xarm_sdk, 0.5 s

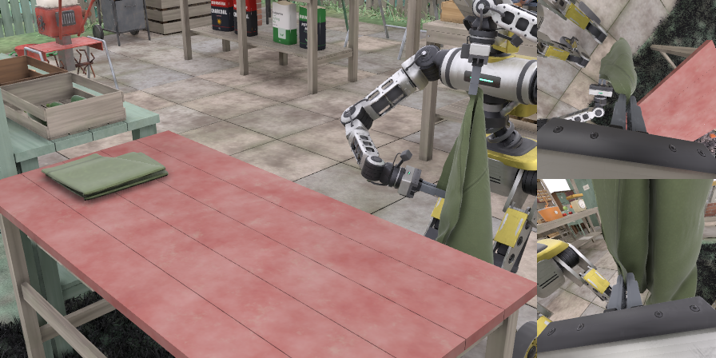R 309 24 780, -49 83 -27, 86 51 0, 4. L 337 111 1111, 14 0 -99, 87 48 12, 5. Base. Camera 1834 1009 1609, -60 -69 -40, -74 67 -3
right.set_servo_cartesian([308.9, 23.6, 780.4, 180.0, -74.3, 120.8])
right.set_gripper_position(31)
left.set_servo_cartesian([337.2, 110.7, 1111.4, 172.9, 4.0, 118.7])
left.set_gripper_position(36)
base.move(0.0, 0.0, 0.0)

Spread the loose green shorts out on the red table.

right.set_servo_cartesian([308.8, 23.4, 780.6, 179.9, -74.3, 120.9])
right.set_gripper_position(50)
left.set_servo_cartesian([337.0, 110.7, 1112.2, 172.8, 3.9, 118.6])
left.set_gripper_position(0)
base.move(0.1, 0.0, 0.0)
